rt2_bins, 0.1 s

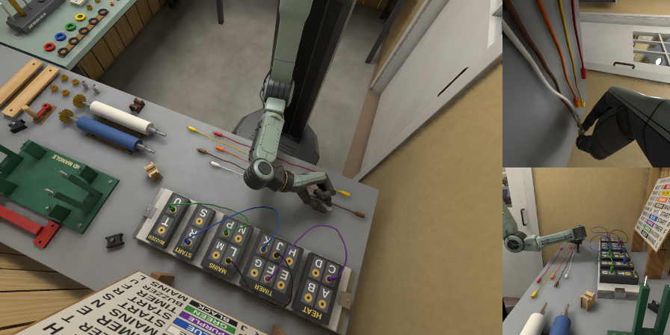R 463 356 45, 23 83 -51, -96 28 1, 2, tips 20 41 149, 22 71 151, 8 53 81, -14 50 72. Base. Camera 789 249 852, -36 -19 -91, -50 86 2

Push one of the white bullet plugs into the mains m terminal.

0 133 112 131 127 130 114 255 128 128 128 128 128 128 128 128 128 128 128 128 128 128 128
